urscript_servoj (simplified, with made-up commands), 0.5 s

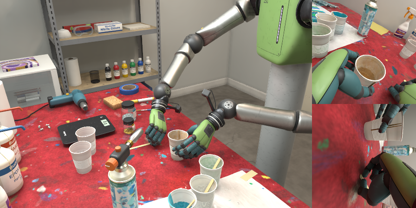R joints 59 8 -94 56 100 -17 -89, 619 107 761, 59 17 -79, -24 97 4, 0, tips 17 35 106, 19 54 108, 7 44 70, -10 40 62, -21 40 56. L joints -6 13 -22 107 137 57 -51, 524 206 813, 77 -27 -57, -33 -94 -1, 53, tips 15 -12 125, 21 -79 125, 5 -80 125, -12 -76 122, -28 -77 109. Camera 695 978 1353, -11 -90 -43, -99 14 -4
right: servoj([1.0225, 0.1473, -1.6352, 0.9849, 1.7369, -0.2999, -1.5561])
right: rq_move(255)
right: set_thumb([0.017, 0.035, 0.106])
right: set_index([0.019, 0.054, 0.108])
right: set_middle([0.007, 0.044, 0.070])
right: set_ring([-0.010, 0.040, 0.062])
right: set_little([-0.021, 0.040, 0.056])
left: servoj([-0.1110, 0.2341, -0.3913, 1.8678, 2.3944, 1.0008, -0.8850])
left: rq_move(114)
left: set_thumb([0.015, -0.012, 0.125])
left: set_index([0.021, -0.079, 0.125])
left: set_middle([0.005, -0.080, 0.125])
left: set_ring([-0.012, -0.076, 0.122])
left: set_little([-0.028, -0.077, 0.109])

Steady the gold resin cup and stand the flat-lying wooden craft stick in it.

right: servoj([1.0686, 0.1600, -1.7029, 1.0208, 1.7524, -0.2717, -1.5012])
right: set_thumb([0.017, 0.038, 0.104])
right: set_index([0.019, 0.051, 0.105])
right: set_middle([0.007, 0.044, 0.065])
right: set_ring([-0.010, 0.041, 0.059])
right: set_little([-0.021, 0.040, 0.054])
left: rq_move(154)
left: set_thumb([0.016, -0.019, 0.124])
left: set_index([0.021, -0.075, 0.125])
left: set_middle([0.004, -0.079, 0.125])
left: set_ring([-0.012, -0.075, 0.122])
